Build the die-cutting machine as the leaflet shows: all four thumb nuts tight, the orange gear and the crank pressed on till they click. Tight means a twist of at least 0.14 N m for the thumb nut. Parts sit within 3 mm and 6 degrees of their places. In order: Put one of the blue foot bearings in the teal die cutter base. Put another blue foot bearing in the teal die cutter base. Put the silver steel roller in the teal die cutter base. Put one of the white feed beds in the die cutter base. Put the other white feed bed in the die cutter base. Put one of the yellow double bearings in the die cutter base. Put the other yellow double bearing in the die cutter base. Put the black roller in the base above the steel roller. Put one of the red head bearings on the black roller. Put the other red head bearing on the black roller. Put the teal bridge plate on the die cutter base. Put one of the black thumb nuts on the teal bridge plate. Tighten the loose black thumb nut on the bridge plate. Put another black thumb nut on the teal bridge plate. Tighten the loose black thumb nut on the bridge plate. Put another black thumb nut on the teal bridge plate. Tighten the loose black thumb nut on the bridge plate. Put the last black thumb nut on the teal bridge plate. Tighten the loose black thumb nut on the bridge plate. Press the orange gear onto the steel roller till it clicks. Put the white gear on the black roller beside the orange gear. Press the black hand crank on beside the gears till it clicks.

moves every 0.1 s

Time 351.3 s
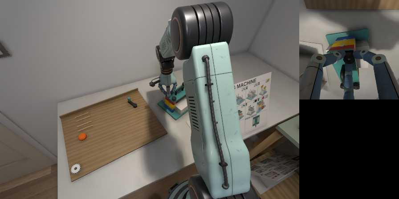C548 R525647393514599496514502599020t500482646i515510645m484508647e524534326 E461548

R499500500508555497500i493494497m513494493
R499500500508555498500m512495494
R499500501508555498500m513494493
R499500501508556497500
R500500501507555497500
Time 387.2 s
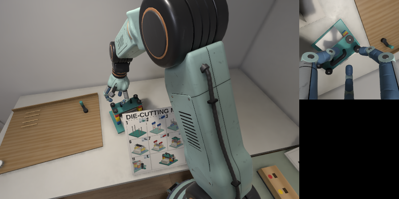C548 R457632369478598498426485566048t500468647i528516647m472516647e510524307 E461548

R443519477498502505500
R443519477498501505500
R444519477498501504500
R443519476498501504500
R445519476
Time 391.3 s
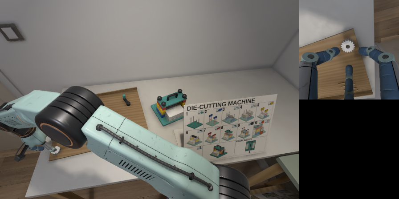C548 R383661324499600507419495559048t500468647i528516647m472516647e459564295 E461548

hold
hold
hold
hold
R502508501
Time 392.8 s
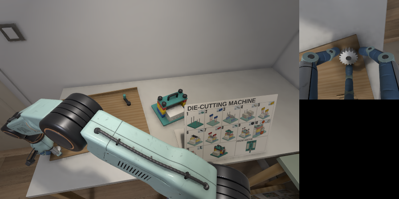C548 R383674325499600507419495558045t500470647i527516647m474515647e456571296 E461548

Ri499499500m505497500
Rt500505500m505497500
Rm505497500
Rt500505500m505497499
Rt500505500m505497499
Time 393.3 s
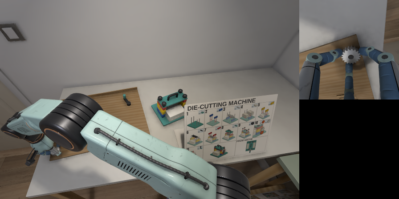C548 R383674325500600507419495558036t500476647i528516647m481511647e456571296 E461548

Rt500505500m505497500
Rt500503499i493496498m504497498
Rt500507497i487492495m510494495
Rt500512494i480488491m516490490
hold
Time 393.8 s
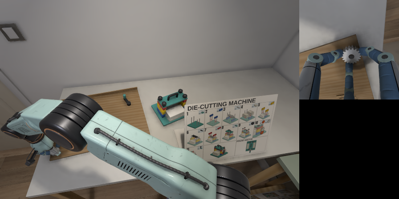C548 R383674325499600507419495558032t500478646i527516647m484509645e456571296 E461548

Rm514492493
Ri481489492
hold
hold
R501495501
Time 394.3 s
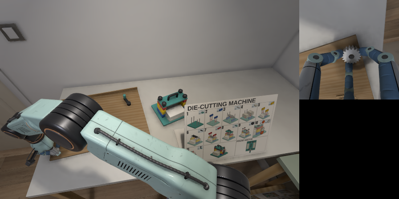C548 R383674325499600507419495558032t500478646i527516647m484509646e456571296 E461548

R501488501
R501477500i482488492m513496493
R500469500
R499465500
R499467500i483487492m513497494
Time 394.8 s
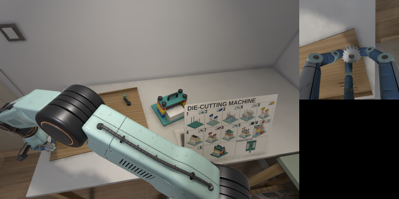C548 R384659325499600507419495558031t500478646i526516647m485507645e459563295 E461548

R500474500
R500483500
R500491500i482487492m513498495
hold
hold
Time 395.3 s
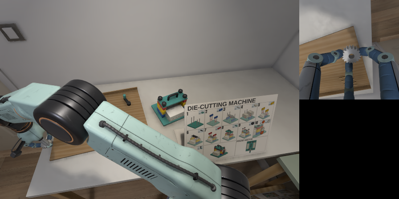C548 R384653325499600507419495558031t500478646i527516647m485508645e461559294 E461548

hold
B499499500
B497495500
R500500500 B495490500
Ri482486492m512498495 B492486500
B490481500
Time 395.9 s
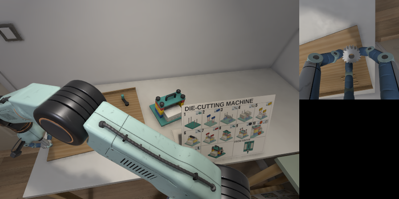C548 R384653325500600507419495558031t500478646i527516647m485508645e461560294 E461548

B488477500
B485473500
B483470499
B482468499
B481466500
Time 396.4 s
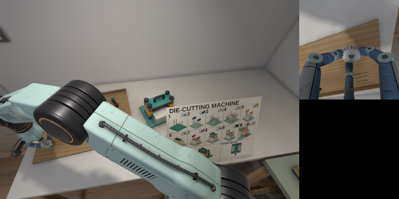C548 R384653325499600507419495558031t500478646i527515647m485509645e461560294 E461548

Rm511499496 B480464500
B480463500
B480463499
B480463499
B480464500
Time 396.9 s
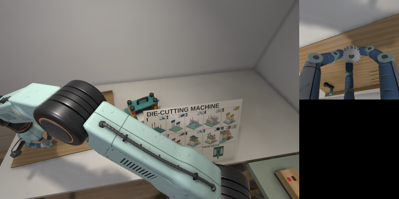C548 R384653325499600507419495558031t500478646i527515647m485509645e461560294 E461548

B481466500
B483469500
B484471500
B486475500
B488478499
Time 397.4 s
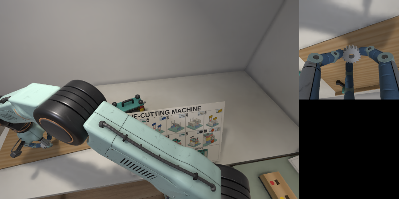C548 R384653325499600507419495558031t500478646i527515647m485509645e461560294 E461548

Rt501511495i481486491m510499496 B491483499
B493487500
B496492500
Rt501510496m510499497
hold
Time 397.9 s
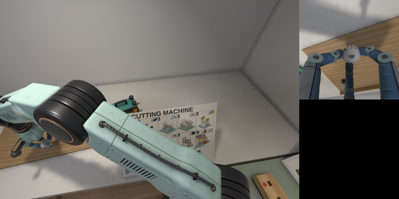C548 R383653325499600507419495558031t500479645i527515647m485509645e460560294 E461548

hold
hold
hold
R506497503499502502500
R513494507498505504500
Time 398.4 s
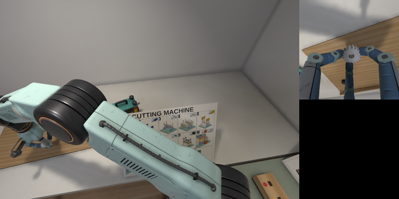C548 R385653325499600507419495559031t500478645i527515647m485509646e462558295 E461548

R523489513495510508500
R532485517493513510500
R539482520492516512500
R542481522490517512500
R543480523489517512500
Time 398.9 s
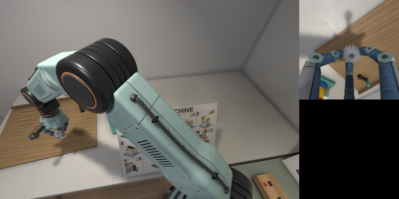C548 R401645334480598497438490578031t500478645i527515647m485509646e479539300 E461548

R543481523488517512500
R543481522487517511500
R543481523486517510500
R543482523485516510500
R543484523484515510500
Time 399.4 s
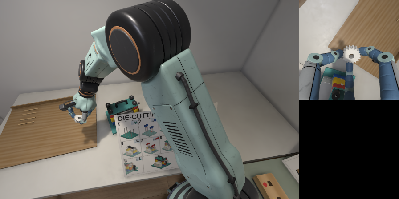C548 R424634346456589484467501594031t500478645i527515647m485509646e500527305 E461548

R543486524483515509500
R544490524483515508500
R545494525483515507500
R544497526482514506500
R544501526481514506500
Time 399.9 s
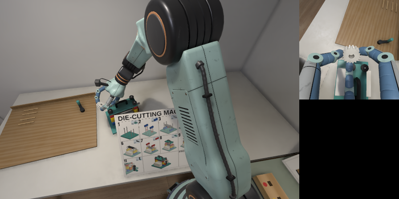C548 R448629359437573473492528596031t500478645i527515647m485509646e513527314 E461548

R544505526481513505500
R545506526481512505500
R545506526481511504500
R545506527480511504500
R544507527480510504500
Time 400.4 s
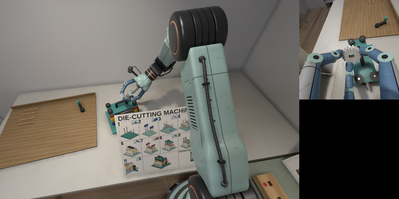C548 R473631373424555466509561579031t500478645i527515647m485509646e525538331 E461548

R542508526479509504500
R540510524478509504500
R534517521477508505500
R527525518476507505500
R517532514476506506500
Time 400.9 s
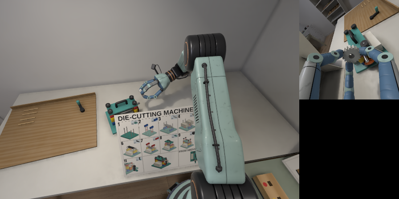C548 R493638385415532459512588545031t500478645i527515647m485509646e538560347 E461548

R508536509477505507500
R499537505480503507500
R495536502482502506500
R495529500486501504500
R496520499491501503500
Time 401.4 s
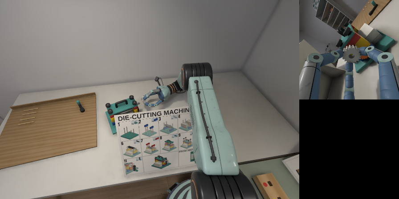C548 R493656388411507456503599510031t500478645i527515647m485509646e542589355 E461548

R498510500
hold
R500500500
hold
hold
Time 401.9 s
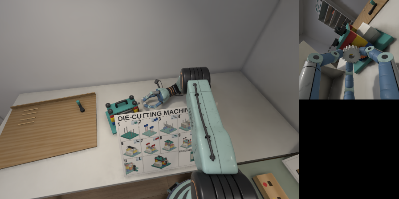C548 R493658388410504456501600507031t500478645i527515647m485509646e541593356 E461548

R498500499
R497500498
R496500498500499499500
R496500498
R496501497501499500500
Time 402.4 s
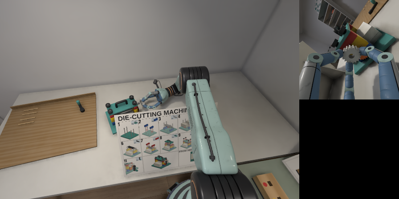C548 R491658387411505456502600507031t500478645i527515647m485509646e540592356 E461548

R495501497501499500500
R495500498
R496500498
R496500498t501509496i480486490m510500496
R495500498
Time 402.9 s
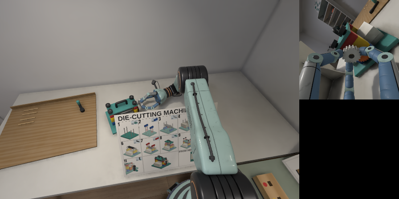C548 R489658386411506455502600508031t500478646i527515647m486510646e539591356 E461548

R495500497
R495500497
R495500498t501511496i481487491m508496496
R495500498
R495500497
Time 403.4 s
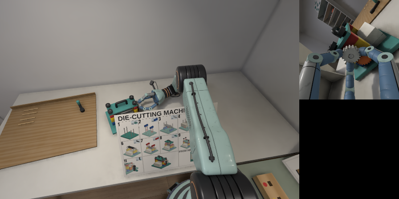C548 R486658384411506455502600508031t500477646i527515646m486511646e537590356 E461548

R495500497
R495500497
R495500497
R495500498
R496500498t501511495m508495496
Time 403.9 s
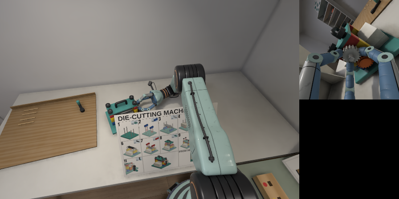C548 R483658383411505455502600508031t500478646i527515646m486511646e535589355 E461548

R500500500
hold
hold
hold
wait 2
R498500503t501510497i484489493m506496497
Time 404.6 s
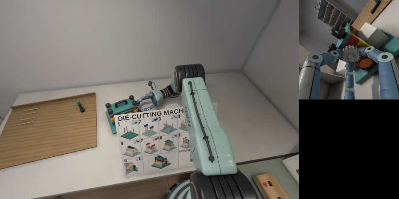C548 R484658383411505455502600508031t500477646i526515646m486510646e535589355 E461548

R497500505t500504499i493495498m503498499
R498500504t500499500i501500500m500501500
Rt500497500i503501500m499502500
hold
hold
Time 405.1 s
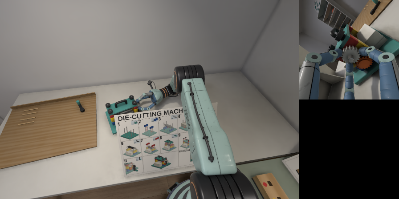C548 R483658385411505455502600508037t500475646i528517646m482512647e535590356 E461548

Rt500497500i503501500m499501499
R500501499t500493500i502500500m490505499
R501500499t500492500i499499500m488506499
R503500500t500492501m491504500
R510498503t500497501m496501501
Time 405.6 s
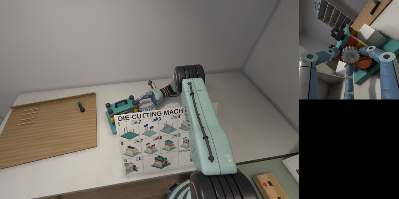C548 R484658385411506455502600508050t500467646i529516646m472517646e536590356 E461548

R517496507500500499500t500501501m500499501
R516489509503500497500
R509482507506499495500t500505500i496498500m504498500
R498476505511499489500t500506500m504497500
R489471506516499484500i496498500m504497500
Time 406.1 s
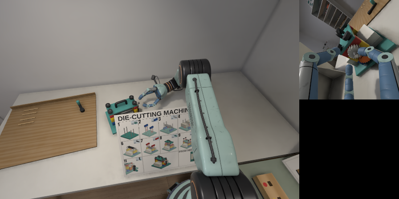C548 R489651388412518456511598517043t500471647i525515646m474515647e538580354 E461548

R482466506520497482500t500503499i497498499m503498499
R476464507523495481500t500507498i492495497m509495497
R469466508524493484500t500501500i499499500m501500500
R463470509523491488500t500499501
R457476511522489494500i503502502
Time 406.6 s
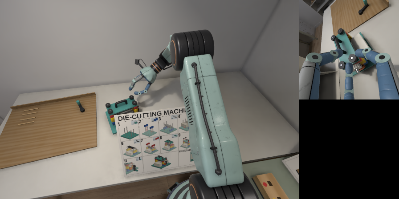C548 R475635393428559464534576556033t500475646i521512646m479512646e526552342 E461548

R454481511520487498500
R454490509520486500500
R455498506520485500500
R460505503520484498500
R466511500520483496500
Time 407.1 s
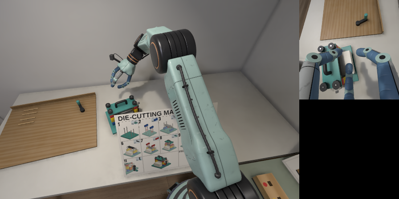C548 R451631397439574471516547587037t500474647i523513647m477513646e512552338 E461548

R470517498519483494500
R474520497518484493500
R476521496518484492500
R478522495517484491500
R478522495515483490500
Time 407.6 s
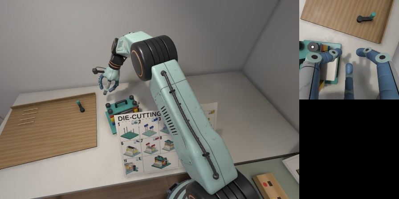C548 R437642396458589482490515598037t500474647i523513647m477513646e500555335 E461548

R478522495514483490500
R477523495514483490500
R477523495513482489500
R478522495512482489500
R479521496511482489500
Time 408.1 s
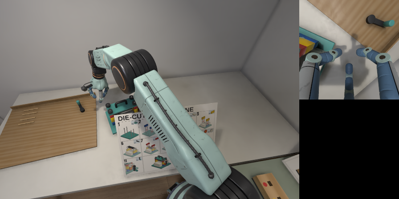C548 R426655393481598495459497591037t500474647i523513647m477513646e487564331 E461548

R483516497508486491500
R489511497505491494500
R495506499
R498502500501499499500
hold
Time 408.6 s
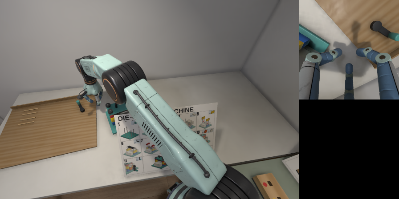C548 R421660393491600501445494583037t500474647i523513647m477513646e481571330 E461548

hold
hold
B503505500
B507512500
B512520500
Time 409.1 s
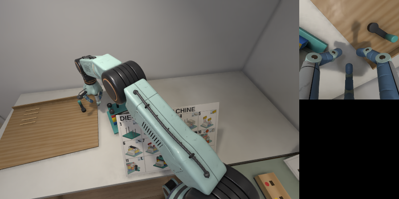C548 R421660393491600501445494583037t500474647i523513647m477513646e481571330 E461548

B515526500
B517530500
B517530500
B516528500
B513522500
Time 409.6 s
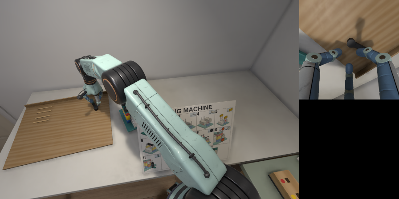C548 R421660393491600501445494583037t500474647i523513647m477513646e483571330 E461548

B509514500
B504506500
hold
hold
hold
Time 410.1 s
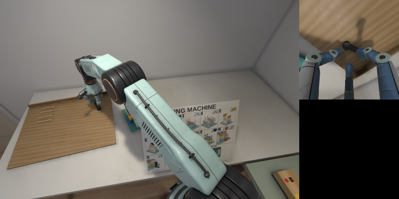C548 R421660393491600501445494583037t500474647i523513647m477513646e480571330 E461548

hold
hold
hold
R500507497
R500516494499499500500
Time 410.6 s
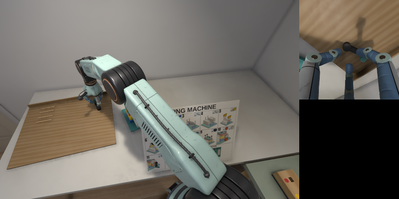C548 R421662392491600501445494583037t500474647i523513647m477513646e480571330 E461548

R500524496
R500527499
R501523500
R501515500
R500508500
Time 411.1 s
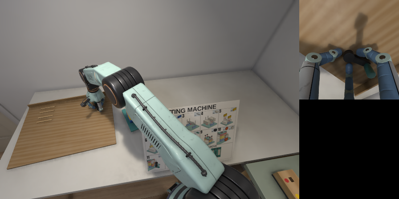C548 R421673391491600500444495583037t500474647i523513647m477513646e479577331 E461548

hold
hold
Rt500506500i496497500m504498500
hold
R500501500t500506500i495497500m504498500
Rt500506500i495497500m504498500
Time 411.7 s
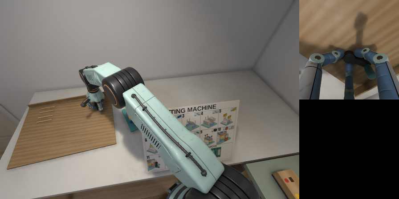C548 R421674391491600500445495583027t500480647i519510647m481511646e479578331 E461548

Rt500505500i495498500m504498500
Rt500506500i495497500m504497500
Rt500504498i495497497m504497498
Rt500511495i486491492m513492493
Rt500518490i478487485m522487486
Rt500519489i476486484m523487485
